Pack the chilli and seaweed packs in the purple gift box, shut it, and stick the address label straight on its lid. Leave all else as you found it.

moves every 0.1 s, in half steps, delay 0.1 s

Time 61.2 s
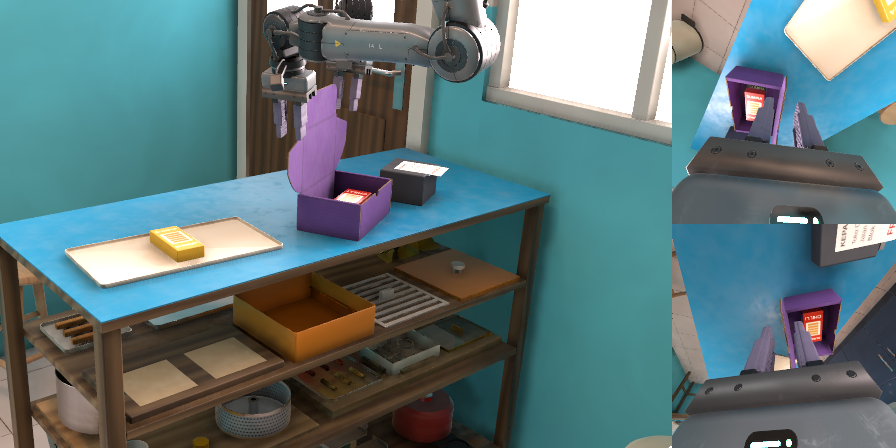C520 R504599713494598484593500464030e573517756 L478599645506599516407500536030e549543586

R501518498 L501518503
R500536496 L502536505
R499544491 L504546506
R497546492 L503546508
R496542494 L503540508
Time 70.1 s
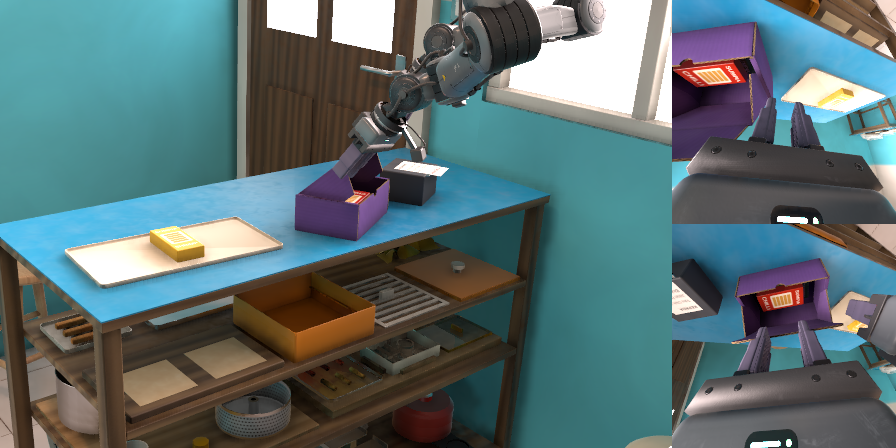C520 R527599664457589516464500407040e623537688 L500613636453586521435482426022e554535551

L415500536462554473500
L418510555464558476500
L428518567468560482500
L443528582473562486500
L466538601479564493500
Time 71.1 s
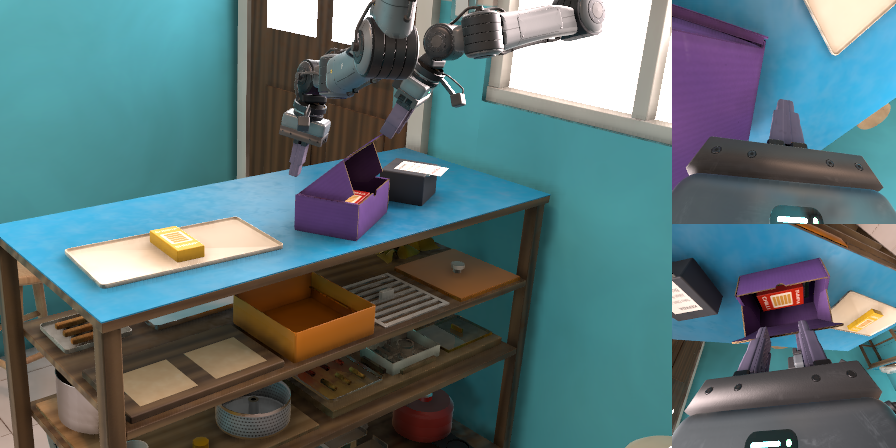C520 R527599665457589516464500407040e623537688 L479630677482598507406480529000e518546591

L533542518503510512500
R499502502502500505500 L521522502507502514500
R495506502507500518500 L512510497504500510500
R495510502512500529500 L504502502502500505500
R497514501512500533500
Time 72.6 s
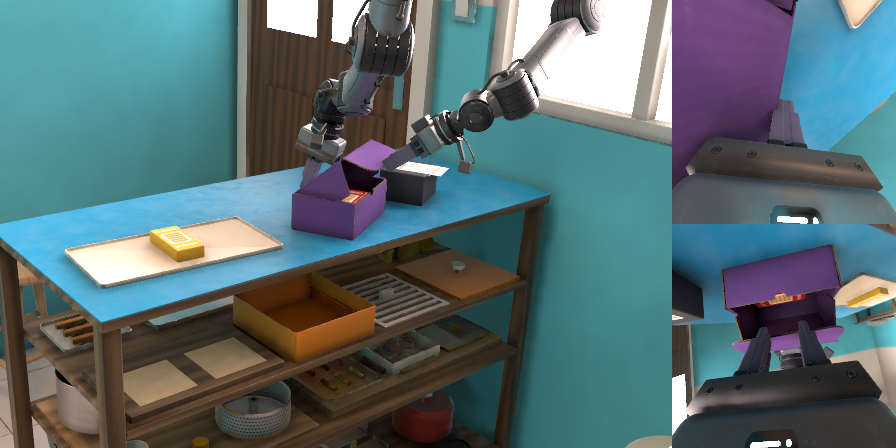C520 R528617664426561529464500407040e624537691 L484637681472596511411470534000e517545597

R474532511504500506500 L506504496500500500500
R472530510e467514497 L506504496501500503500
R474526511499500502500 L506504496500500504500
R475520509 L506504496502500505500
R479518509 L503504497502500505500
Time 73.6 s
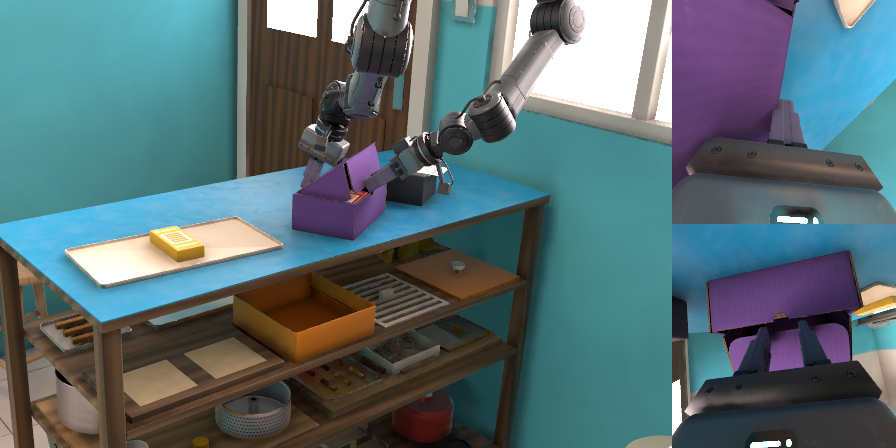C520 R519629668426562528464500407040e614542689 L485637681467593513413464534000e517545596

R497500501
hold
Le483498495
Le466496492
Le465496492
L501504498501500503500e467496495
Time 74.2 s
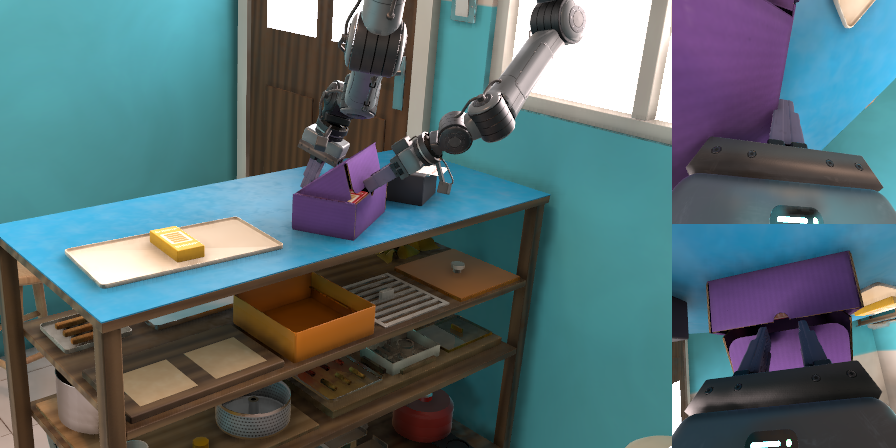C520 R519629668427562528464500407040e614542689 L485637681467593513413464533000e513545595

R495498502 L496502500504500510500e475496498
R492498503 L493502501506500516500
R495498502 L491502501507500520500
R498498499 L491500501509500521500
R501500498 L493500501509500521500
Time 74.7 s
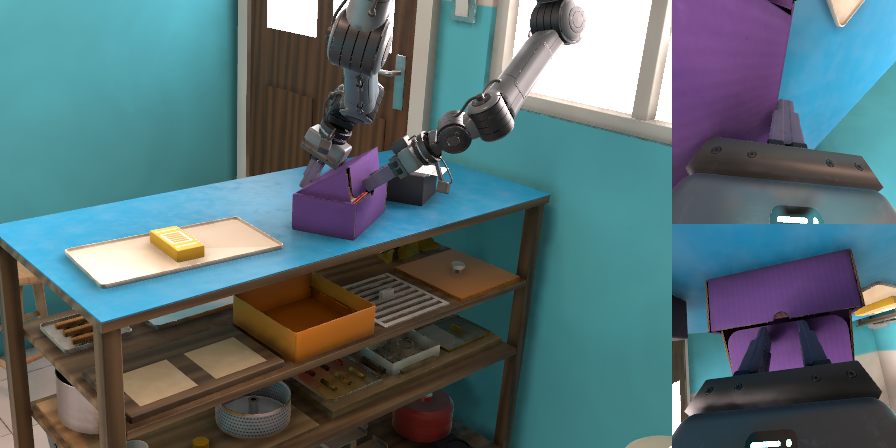C520 R519628668427562528464500407040e614542689 L483636682456588517418453532000e507544595

R508498497 L493500501507500520500
R527490492501498503500 L493500501507500520500
R545484495507492505500 L496500498507500518500
R558484516517474511500 L499498497509500521500
R556482541529458519500 L493500501509500525500
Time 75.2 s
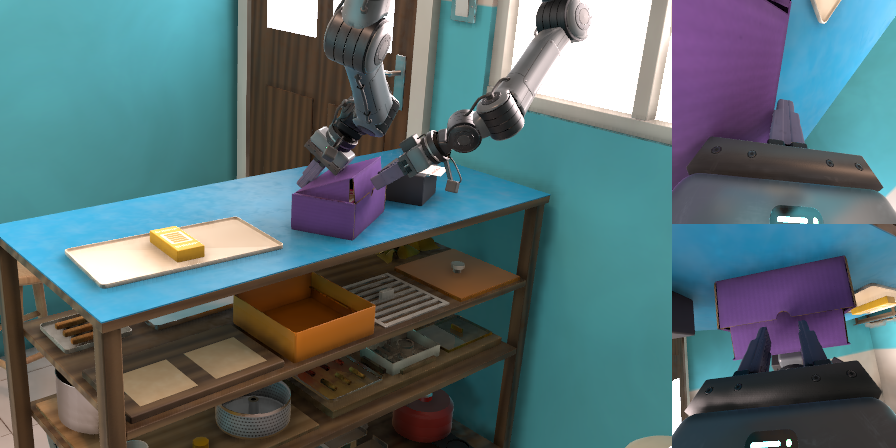C520 R526626667423559526469503405040e620539694 L482636682442578523427438528000e508544599

R556482556536450522500 L476504511508500523500
R552482557536448524500 L461510514507500520500
R548484555534450523500 L467506510507500520500
R547486548530454521500e497478573 L485500505506500518500
R537490535523464516500 L494498500505498513500
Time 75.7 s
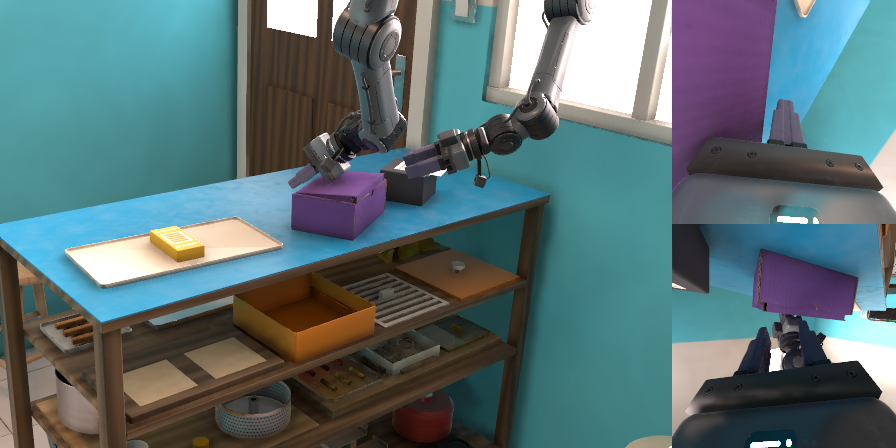C520 R541621682407536501511533406040e625532718 L476636685429565528440424524000e512542608

R522492525517478511500 L494498500505498513500e515494521
R509496508507490505500 L494498500504500510500
L493498501503500508500
L494500500
hold
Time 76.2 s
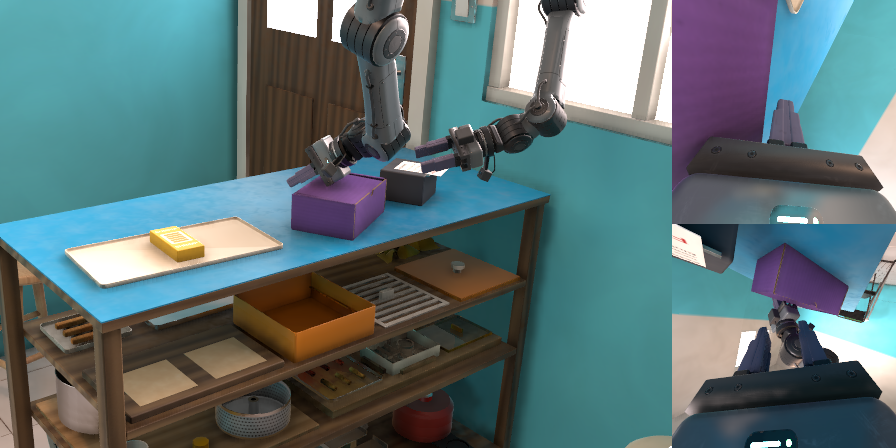C520 R546620686405530490522543412040e624530723 L476636685425559530445419521000e514542610

hold
L496482498502498494500
L496460498502498486500
L500444496503498477500e426498429
L508436492504500471500
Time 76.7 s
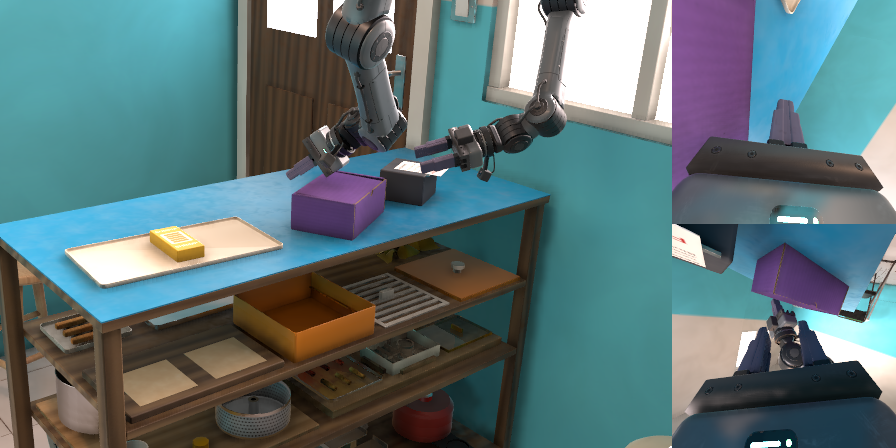C520 R546620686405530490522543412040e624530723 L476628685431566530436425520000e503542600

L518438484504500465540
L543450460504498454540
L566460437505498446540
L574468427506498444540
L574474427505500448540
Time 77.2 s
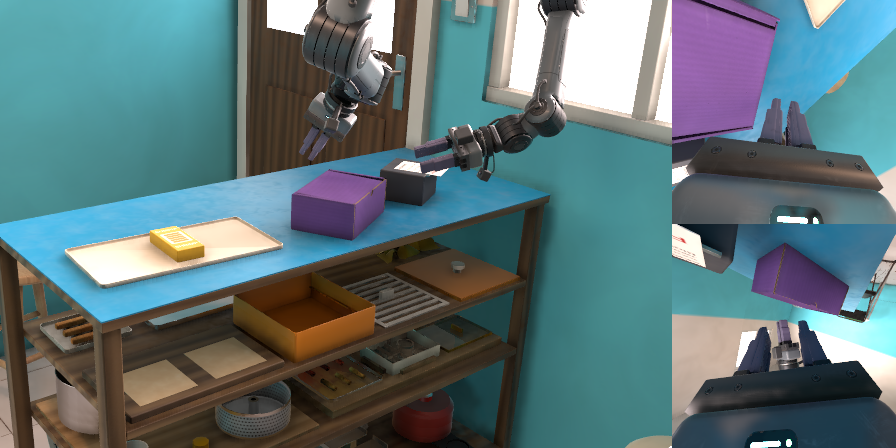C520 R546620686405530490522543412040e624530723 L487615674462587532412455516019e498542576

L569478434505500452530
L563480438506498455500
L553484446503500462500
L539490458500500474500
R499500502 L521494476500500485500
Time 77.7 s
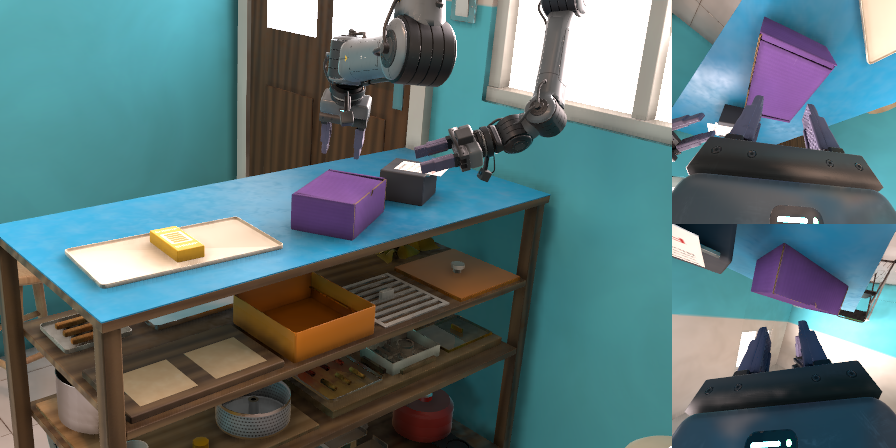C520 R546620686405530490522543412040e624530723 L505609656500594535401495515056e532541554

hold
L500500500501500498500
L499502502
hold
B500506494
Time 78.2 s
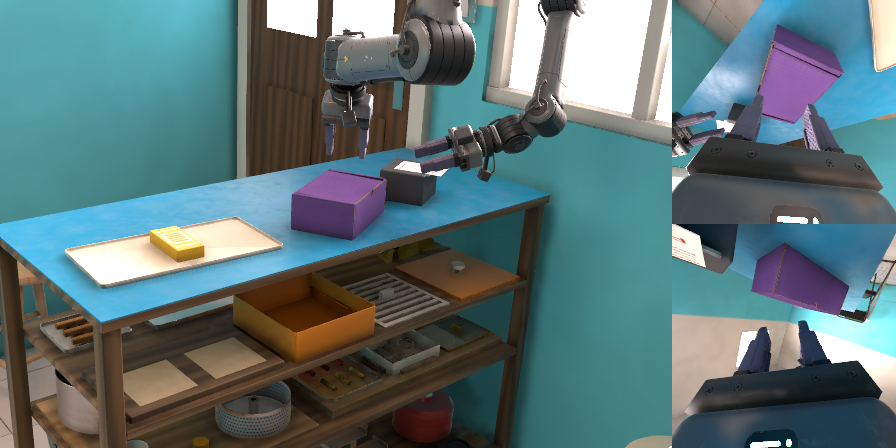C520 R546620686405530490522543412040e624530723 L506609655503593536401498515056e534541554

B500519482
B499534467
B499546456
B500551451
B500549453
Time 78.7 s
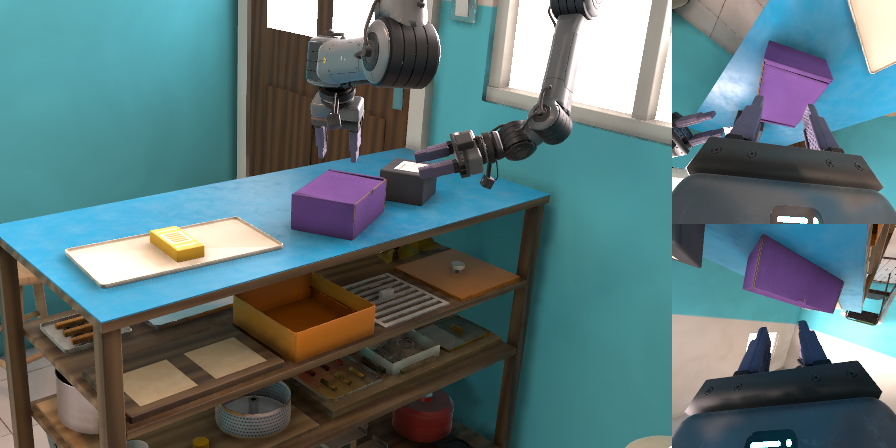C520 R543620671405530503511542410040e626530698 L499609646508593535404498527056e515541542

B500540461
B500527474
B500511489
hold
hold
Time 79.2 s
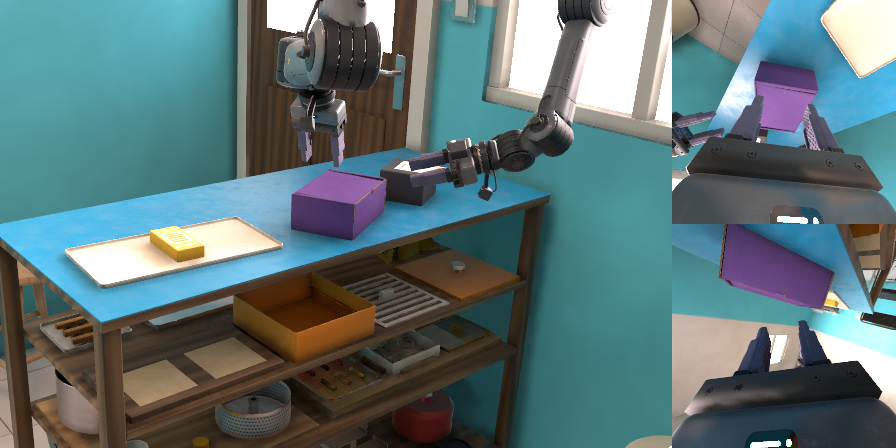C520 R540620662405530511503543410040e625530681 L494609640511593534407498535056e501541536

hold
hold
hold
hold
R514498519510498496495
R531496539525496493500
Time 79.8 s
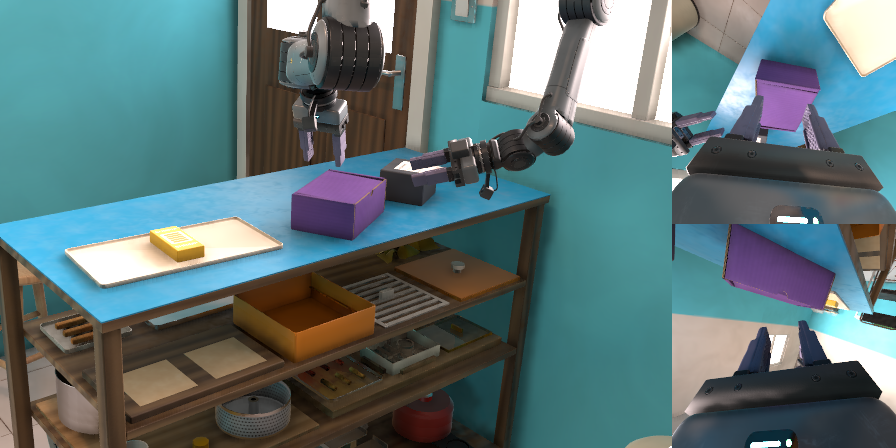C520 R541620663405530511503543410040e626530683 L494609640511593534406498535056e501541536

R550492562538496488500
R561490576546494485500
R568488585553494483500
R571488589555494482500
R571490589553492481500
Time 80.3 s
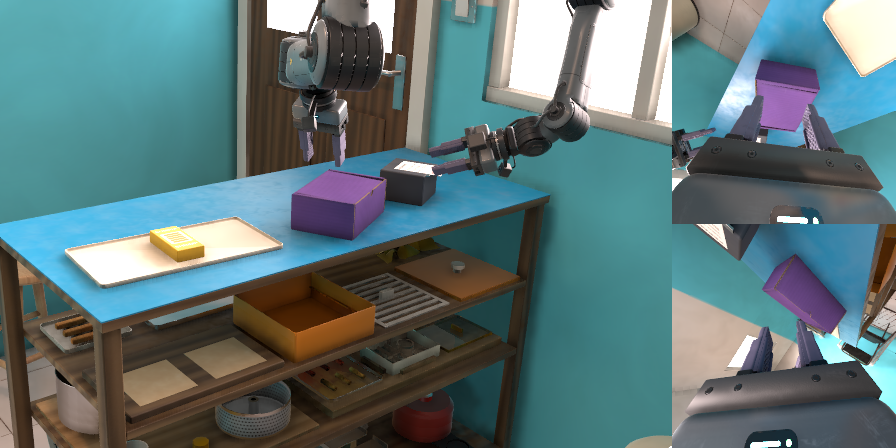C520 R556617682409536520516575436035e632520692 L495609641511593534406498535056e501541536

R570488590553492483500e511474526
R567488587552494485500e507480518
R559490577547494485500
R545492558537496490500
R529492538525498493500
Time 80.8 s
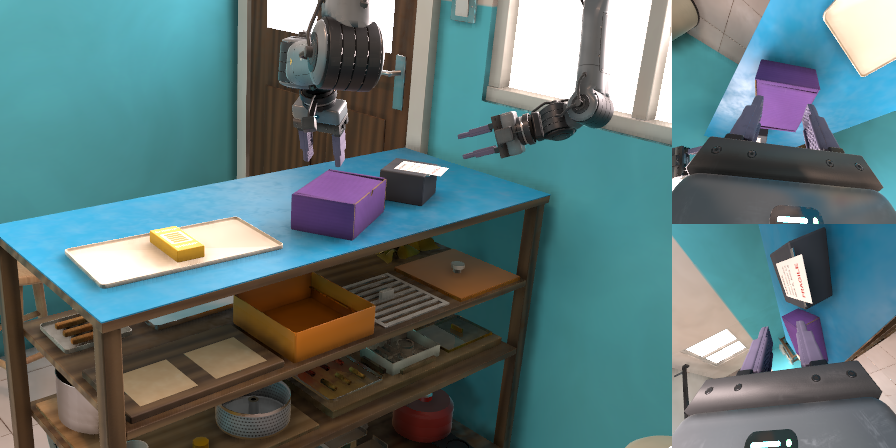C520 R574614706413538532532592479035e635515696 L495609640511593534406498535056e501541536

R515498517510500496500
hold
R500500500
R499500497500500500500
R500500500
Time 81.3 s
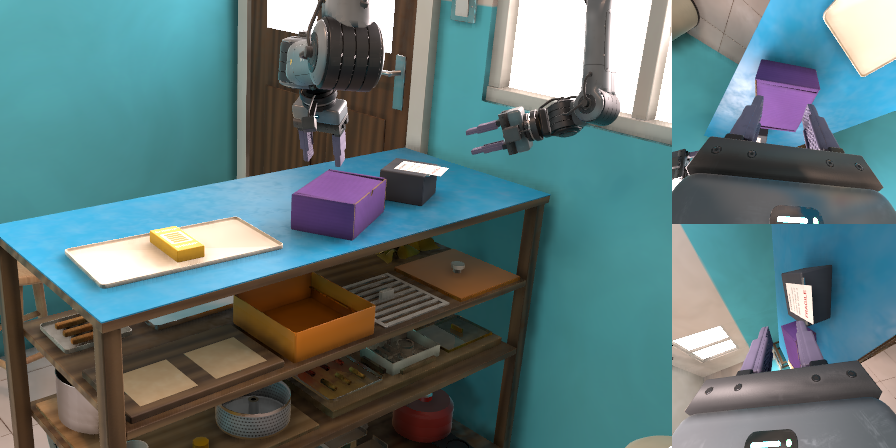C520 R577613709414538534535593486035e635514697 L494609640511593534406498535056e501541536

hold
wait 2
R493520501
R487544505
R479564509
R476572510
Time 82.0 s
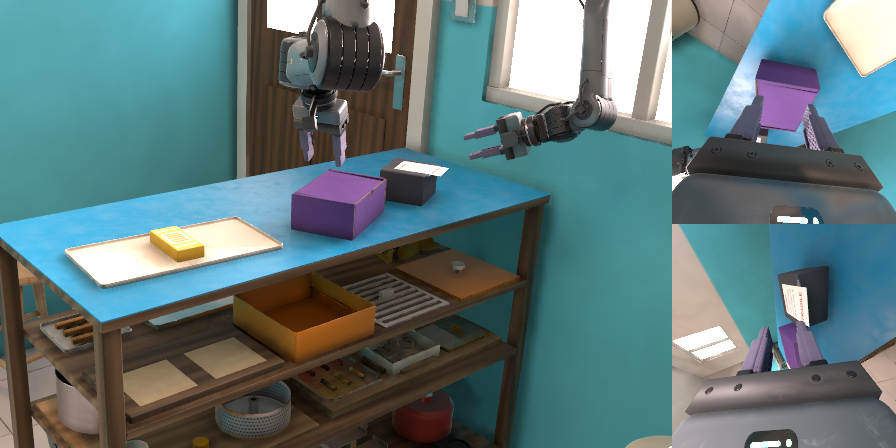C520 R575620710414537534535593486035e631522691 L494609640511593534406498535056e501541536

R474560511
R471542512
R470524515
R468514515
R470508514
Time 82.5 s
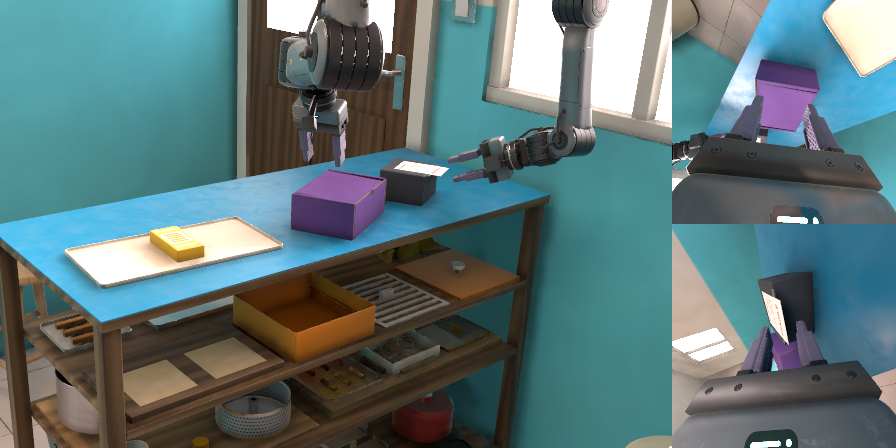C520 R568632713414537534534593486035e622531684 L494609640510593534406498535056e501541536

R474506511
R484504506
hold
hold
R500500500500500500465
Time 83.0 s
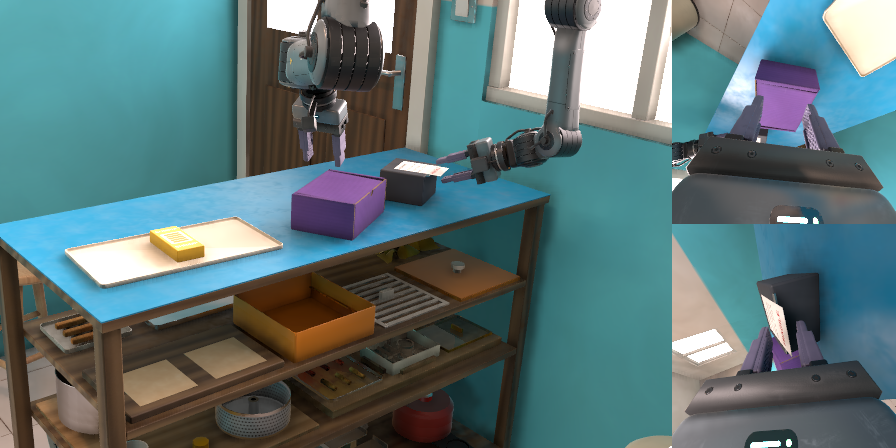C520 R563634715414537534535593486035e619533685 L494609640511593534406498535056e501541536

hold
hold
hold
hold
hold
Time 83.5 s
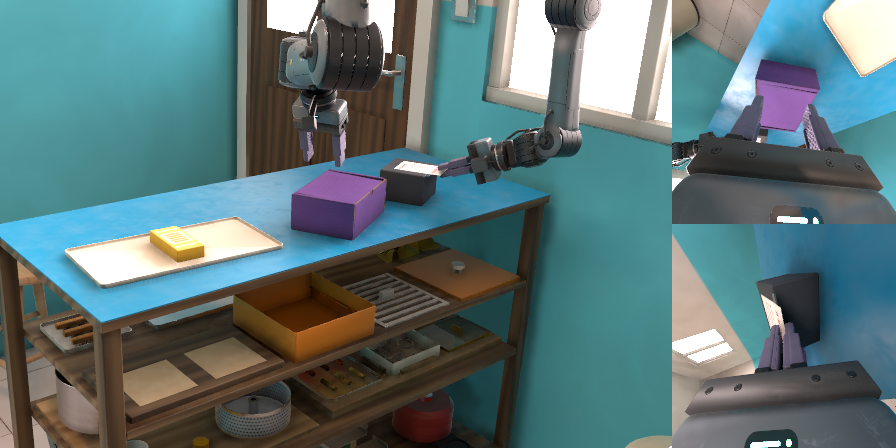C520 R562633715414537534534593486002e619532685 L495609640511593534406498535056e501541536

hold
hold
hold
R502486501
R503462499
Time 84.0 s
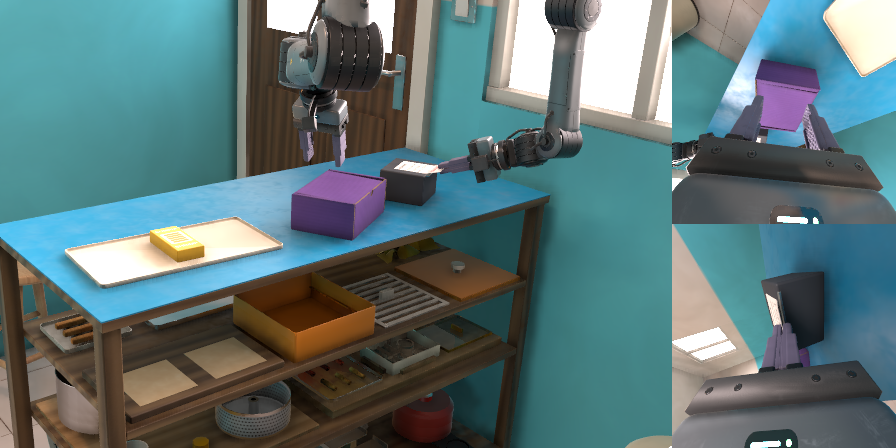C520 R562631715413536535533593487000e621531687 L494609640510593534406498535056e501541536

R503440499
R503432499
R500430500
R495432496500496500500
R478442486500484500500
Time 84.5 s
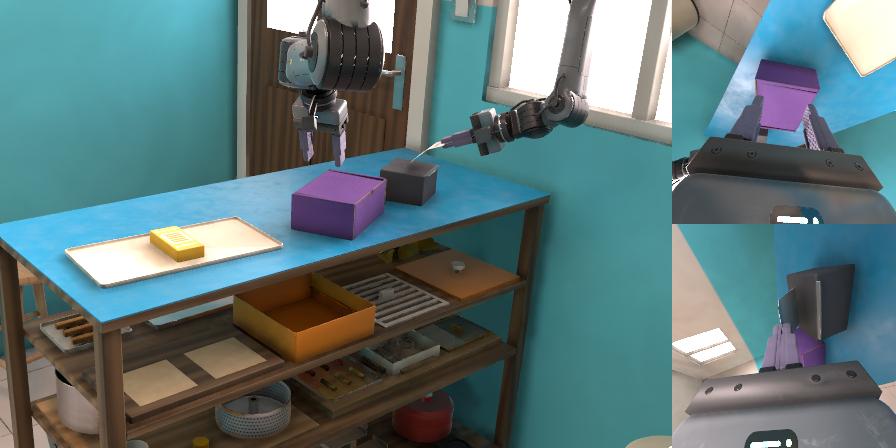C520 R563615715414538534535593486000e630517700 L494609641511593534406498535056e501541536

R454454476499470502500
R428478459499452502500
R412498446499436502500
R405508442499430502500
R408510441500428500500
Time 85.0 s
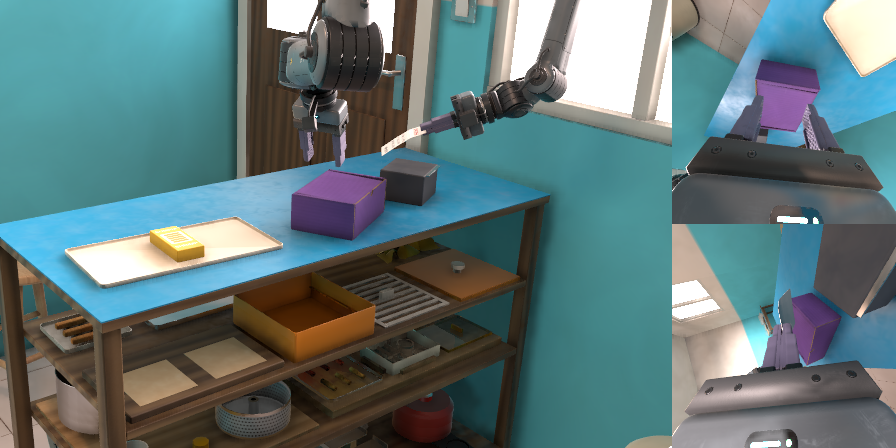C520 R543608703408537491537593504000e626507715 L495609641510593534406498535056e501541536

R410510440500428500500
R412510441500428500500e405510549
R414510442500426500500
R414508446500428500500
R418508448499430497500
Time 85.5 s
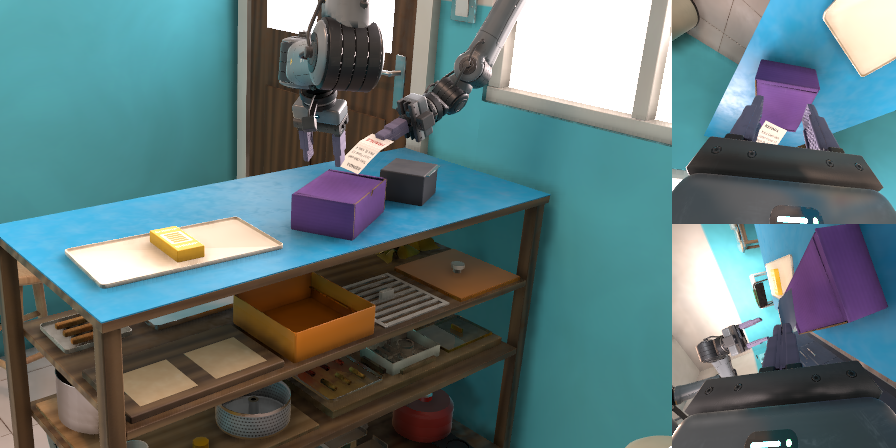C520 R519610687434537435526593526000e599510727 L494609641510593534406497535056e501541536

R424508453501434498500
R438506467501448498500
R457504478501464498500
R481504490500480500500
R493502497500494500500
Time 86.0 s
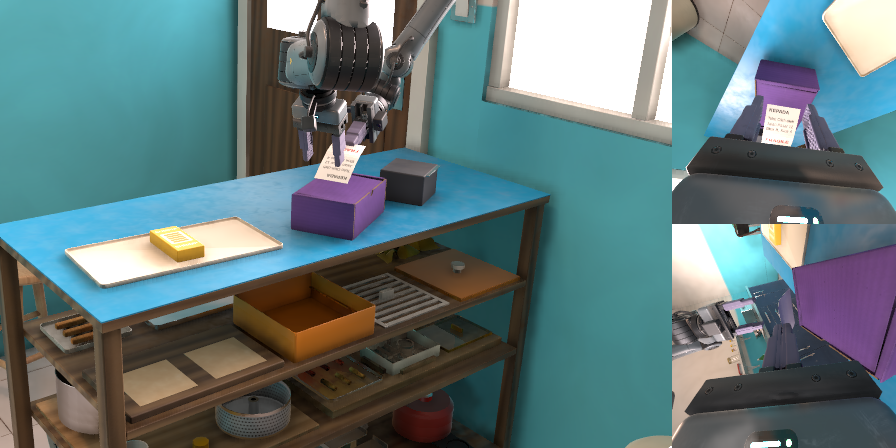C520 R505612679467537413513593535000e568512727 L494609640510593534406497535056e501541536

hold
hold
hold
hold
R501518503 L506518522
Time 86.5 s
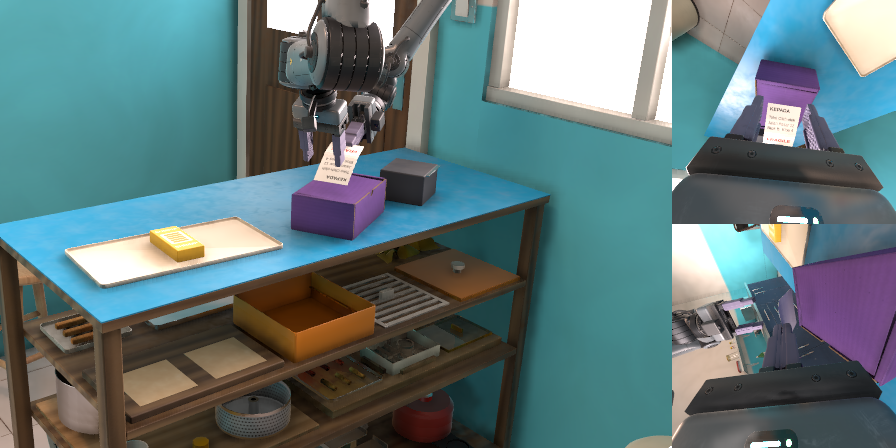C520 R505612678467537413513593535000e568512727 L494609640511593534406498535056e501541536

R502534505 L510538548
R504538506 L515554573
R502536510 L518564586
R504532510 L517558572
R504526510 L511544550
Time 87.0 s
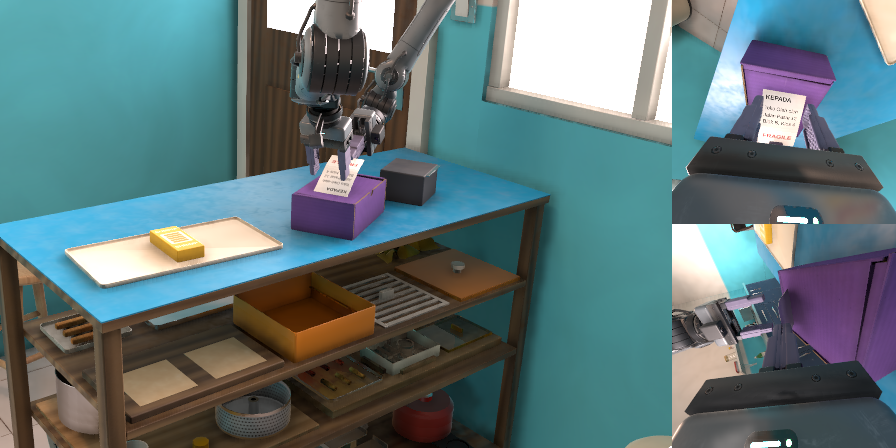C520 R506620680467537413513593535000e564518721 L498622657511593534406498535056e497545550

R505526509 L507534529
R502526510 L505528519
R503524508 L505526513
R503522508500500500513 L504524510
L502514505
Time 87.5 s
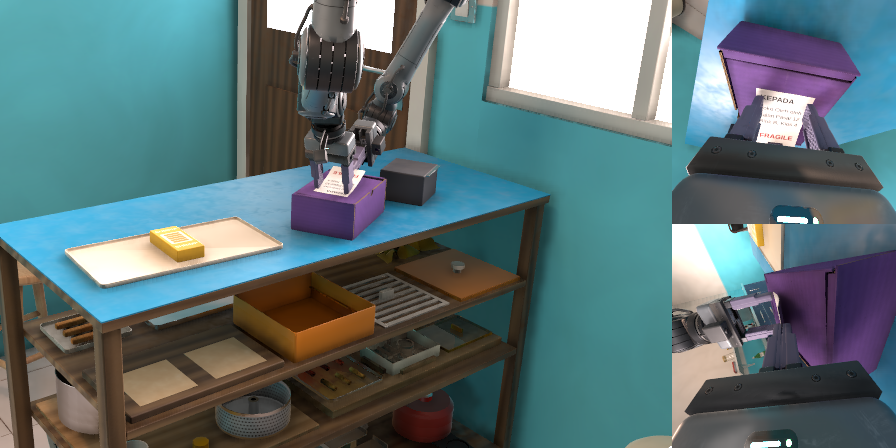C520 R507628683467537413513593535000e560526712 L500631665511593534406498535056e496547562

R500504500 L500508500500498500500
hold
hold
hold
hold
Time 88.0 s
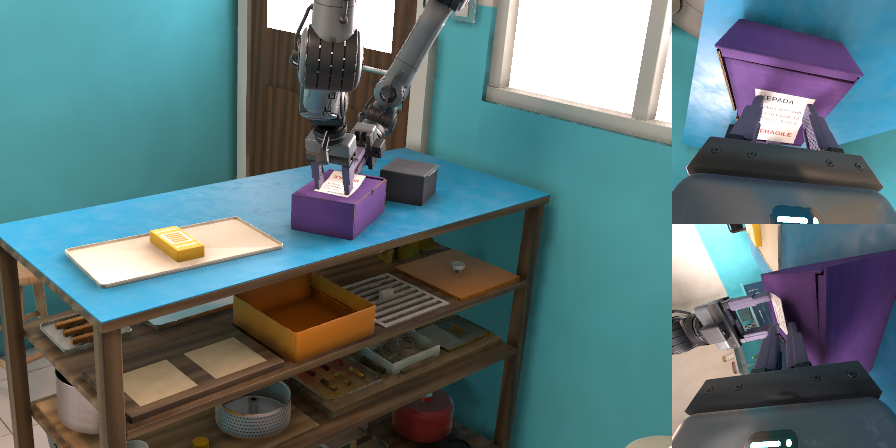C520 R507628683467537413513593535013e559526711 L500632665510593535406497534056e496547562

R507492518 L500510500
R514484534 L500512500
R515480541
R511478531503500499500
R501474503510500498500
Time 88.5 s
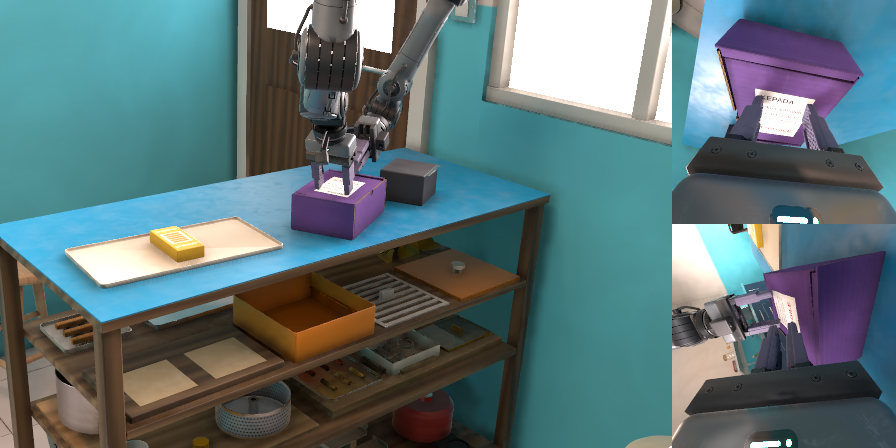C520 R510624690467538414514593535013e562522716 L500632665510593535406497534056e496547562

R489470474516500494500
R478482443521500491500
R469502420525498491500e504480517
R465516407524498490500
R466522410524500490500
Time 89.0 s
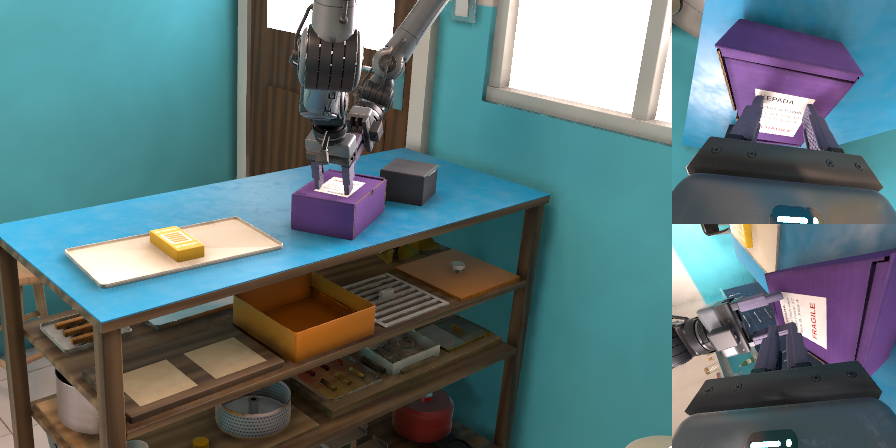C520 R503622673471557423520582553013e565514725 L500632665510593535406497534056e496547562

R475526431518500494500
R483528458510500498500
R493528482
R499526497
R509518519
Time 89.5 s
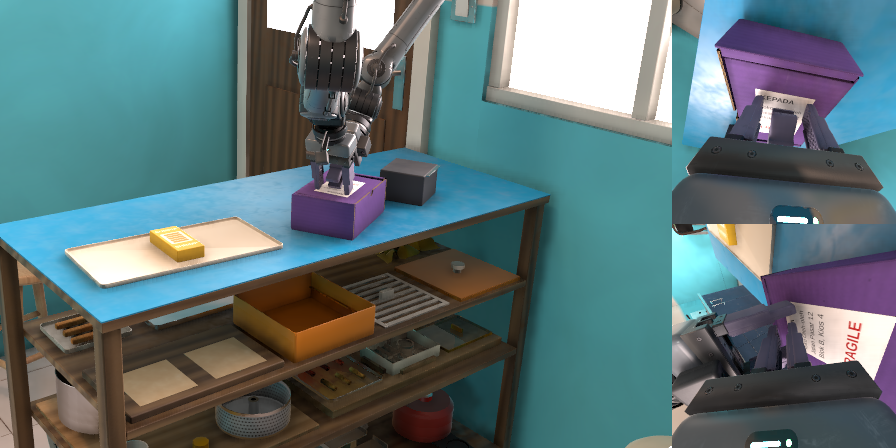C520 R499629662472564428522577560013e560518720 L500632665510593535406497534056e496547562

R514508539501500498500
R523508558
R528508568
R528508562
R526508557
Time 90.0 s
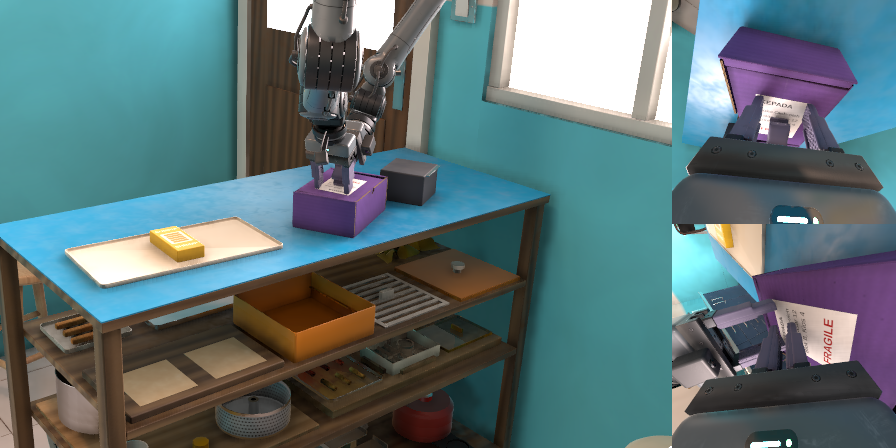C520 R503629673473562427521578559012e562517722 L500631666510593536406497534056e496547563

R526508561
R526508563
R524508560
R524508556
R518508540
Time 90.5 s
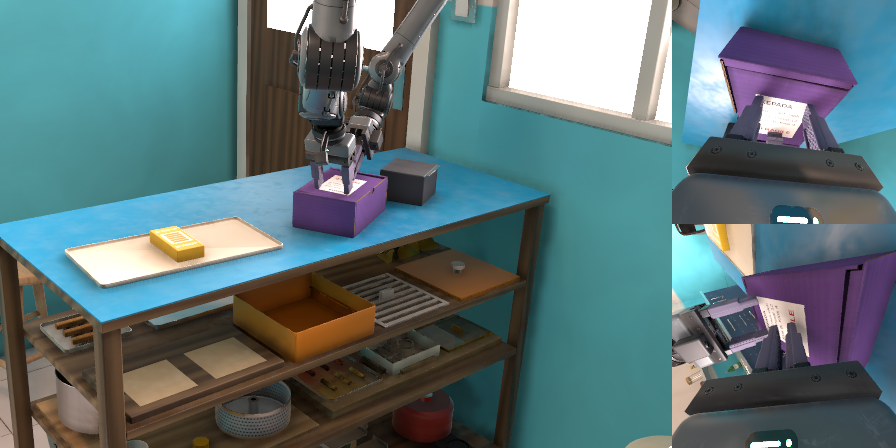C520 R507629684473562427521578558011e563515723 L500632666510593536406497534056e496547563

R511508524
hold
hold
R512488527 L499492482
R518466540 L496470474497502501538
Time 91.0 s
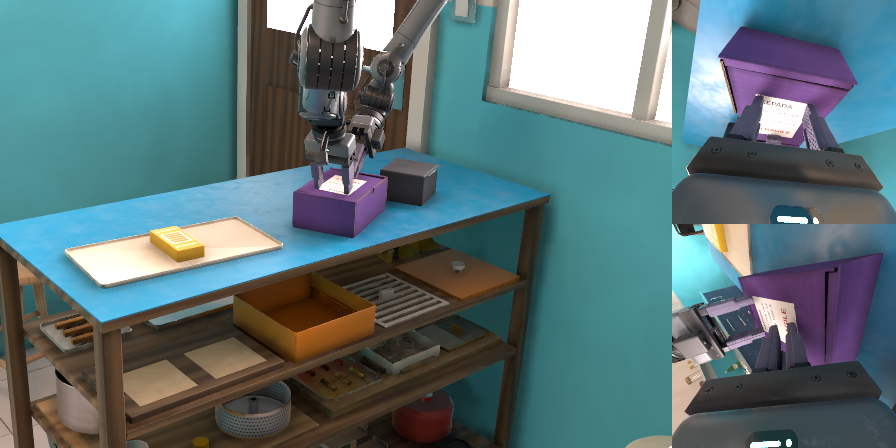C520 R508629687473563427521578559013e563515724 L500631665510593535406497534056e496547563

R518438549 L493438475
R518420555500500500540 L484422465
R522416557500500500540 L485418463
R523422553500500500540 L488422467
R517440542500500500540 L489438474
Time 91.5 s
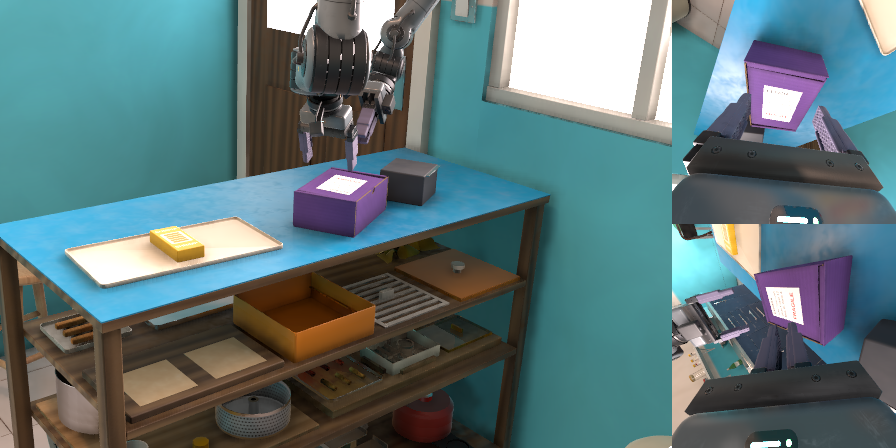C520 R514611701473565429523576560014e573500735 L497613656510593535406497535093e498545551

R511460526498500499540 L493460482
R504480510498500499540 L496482490
R500496504500500500540
R500502500500500500532 L500500500
hold
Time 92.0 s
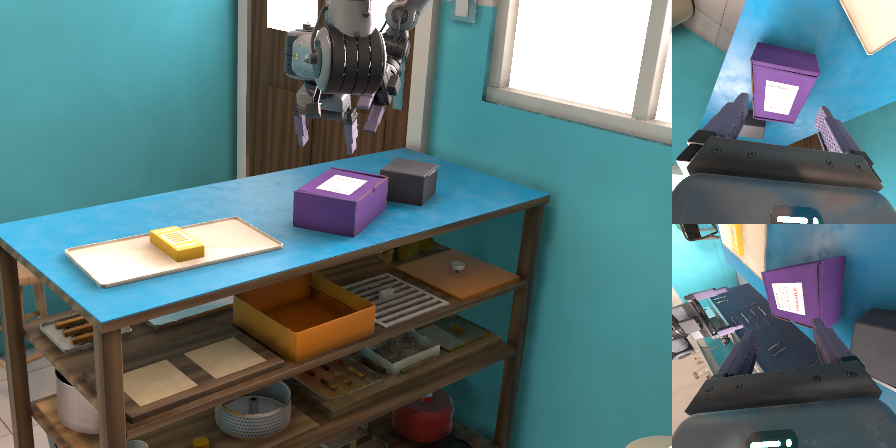C520 R516603707473565429523576560083e578492739 L496606653510593535406497535094e503544547

hold
hold
R498500499
hold
hold
